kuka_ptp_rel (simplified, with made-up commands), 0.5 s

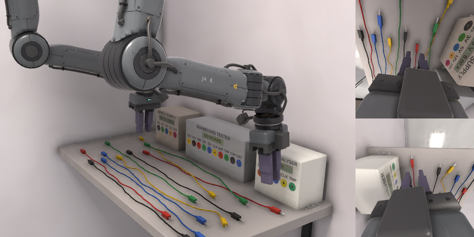R joints -22 0 16 102 -4 -78 86, 288 -368 94, 3 -10 -99, -99 10 -4, 22. L joints -1 6 -24 87 10 -84 88, 396 156 94, 2 10 -100, 95 -30 0, 22. Torso joints 721. Base. Camera -576 -779 476, 75 61 -25, 63 -78 1

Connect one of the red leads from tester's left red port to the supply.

R: PTP_REL {A1 2.58, A2 1.16, A3 0.95, A4 -5.83, A5 -1.86, A6 2.62, A7 5.13}
L: PTP_REL {A1 2.27, A2 -2.29, A3 1.24, A4 -6.88, A5 1.92, A6 3.44, A7 2.47}
